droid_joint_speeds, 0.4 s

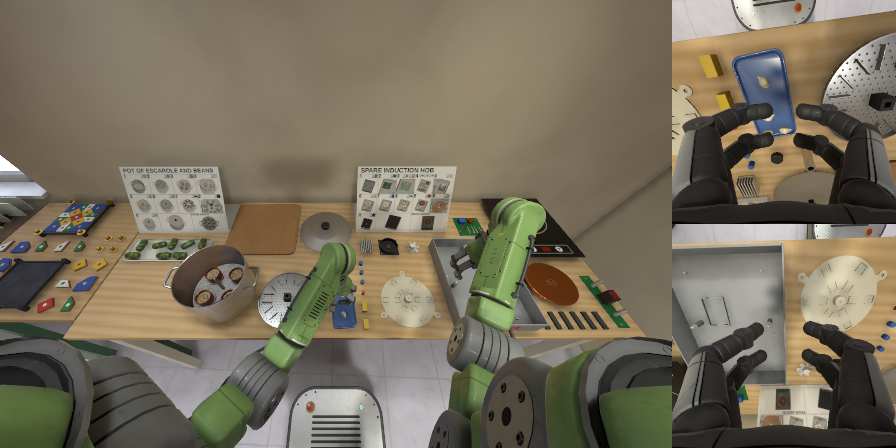R joints 30 -12 77 47 120 147 1, 455 -413 201, 0 0 -100, 0 100 0, 43, tips 18 -30 146, 18 30 146, -18 30 146, -18 -30 146. L joints -32 -14 47 75 126 137 61, 414 1 95, 2 2 -100, 14 99 2, 22, tips 19 19 131, 18 -19 131, -18 -19 131, -18 19 131. Torso joints 846. Base. Head 0 49. Camera 111 -2 829, 65 0 -76, 0 -100 0

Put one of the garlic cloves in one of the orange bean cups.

[0.00, 0.00, 0.00, 0.00, 0.00, 0.00, 0.00, 0.65, 0.000, 0.000, 0.000, 0.000, 0.000, 0.000, 0.000, 0.000, 0.000, 0.000, 0.000, 0.000, -0.05, -0.10, 0.15, -0.15, 0.12, -0.21, -1.44, 0.82, 0.000, 0.000, 0.000, 0.000, 0.000, 0.000, 0.000, 0.000, 0.000, 0.000, 0.000, 0.000, 0.000, 0.000, 0.000, 0.000, 0.00, 0.00]
